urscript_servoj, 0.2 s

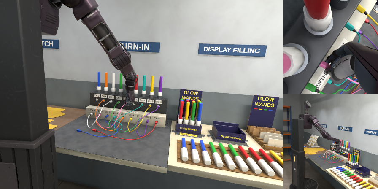R joints 24 32 -24 52 44 -64 103, 485 -322 131, 30 61 -74, -16 -73 -67, 3, tips 11 32 103, 20 50 106, 5 47 106, -8 35 47, -18 35 43. Torso joints 910. Base. Camera -577 -445 421, 98 1 -20, 2 -100 5
servoj([0.4250, 0.5670, -0.4115, 0.9142, 0.7651, -1.1090, 1.8048])
rq_move(244)
set_thumb([0.011, 0.032, 0.103])
set_index([0.020, 0.050, 0.106])
set_middle([0.005, 0.047, 0.106])
set_ring([-0.008, 0.035, 0.047])
set_little([-0.018, 0.035, 0.043])
set_torso([0.910])
set_base([0.000, 0.000, 0.0000])

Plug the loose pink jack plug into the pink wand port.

servoj([0.4688, 0.5462, -0.4147, 0.8613, 0.7628, -1.0842, 1.7792])
rq_move(255)
set_thumb([0.021, 0.076, 0.069])
set_index([0.013, 0.020, 0.090])
set_middle([0.003, 0.021, 0.088])
set_ring([-0.009, 0.036, 0.046])
set_base([0.000, 0.000, 0.0002])
